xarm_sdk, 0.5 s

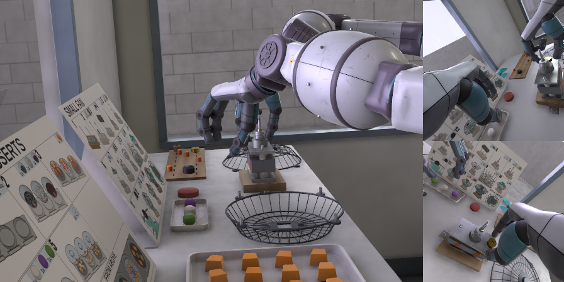R 669 -126 116, 0 0 -100, 100 7 0, 18, tips 22 31 153, 23 85 155, 9 55 93. L 744 96 147, 25 -24 -94, -69 64 -35, 40, tips 22 -28 153, 30 -88 154, 6 -88 154. Base. Camera 707 1263 386, 5 -98 -20, -100 -4 -5
right.set_servo_cartesian([668.6, -125.6, 115.9, 180.0, 0.3, 93.8])
right.set_gripper_position(132)
right.move_thumb(21.7, 31.1, 153.2)
right.move_index(22.8, 85.0, 154.8)
right.move_middle(8.9, 54.8, 92.9)
left.set_servo_cartesian([743.6, 96.5, 147.3, -159.8, -0.1, -133.1])
left.set_gripper_position(287)
left.move_thumb(21.6, -27.7, 153.3)
left.move_index(29.6, -88.3, 154.4)
left.move_middle(6.1, -88.4, 154.3)
base.move(0.0, 0.0, 0.0)

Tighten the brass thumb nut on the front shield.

right.set_servo_cartesian([667.2, -123.0, 127.0, 179.9, -0.1, 104.8])
right.set_gripper_position(131)
right.move_thumb(21.6, 31.0, 153.2)
right.move_index(22.7, 84.5, 154.9)
right.move_middle(8.8, 54.6, 92.4)
left.set_servo_cartesian([743.9, 97.1, 146.9, -159.8, -0.1, -133.1])
left.set_gripper_position(285)
left.move_thumb(21.8, -27.7, 153.3)
left.move_index(29.6, -87.6, 154.0)
left.move_middle(6.1, -87.6, 154.5)
base.move(-0.1, -0.2, 0.0)
